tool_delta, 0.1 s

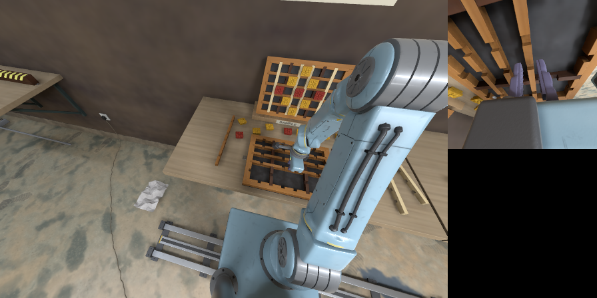R 308 600 354, 0 100 0, -22 0 -98, 21. Base. Camera 657, 0 81 59, 100 0 0

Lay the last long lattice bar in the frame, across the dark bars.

R480492490500500490500 B500500500
